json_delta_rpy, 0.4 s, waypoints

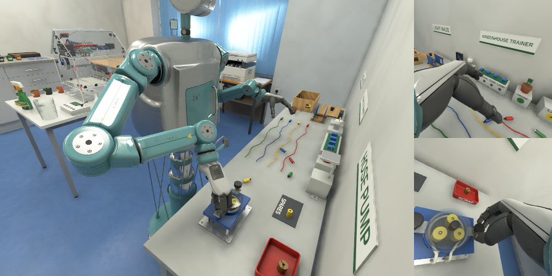R 391 -285 111, 0 1 -100, 84 -54 0, 22, tips 15 28 124, 24 66 125, 6 66 126. L 396 343 202, 66 -40 -63, -59 -80 -11, 96, tips 15 12 123, 21 -106 124, 4 -106 125. Base. Camera 572 -658 575, -46 74 -49, 83 55 4

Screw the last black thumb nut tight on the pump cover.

{"right": {"position": {"x": -0.7, "y": -0.1, "z": -0.5}, "rotation": {"roll": -0.4, "pitch": 0.3, "yaw": -0.5}, "grip": 0.34, "thumb": {"thumb_x": 0.3, "thumb_y": -5.9, "thumb_z": 0.0}, "index": {"index_x": 0.0, "index_y": 6.1, "index_z": 0.0}, "middle": {"middle_x": 0.0, "middle_y": 5.8, "middle_z": -0.1}}, "left": {"position": {"x": -0.3, "y": -0.1, "z": 0.0}}, "base": {"forward": 0.0, "left": 0.1, "turn_left": 0.0}}
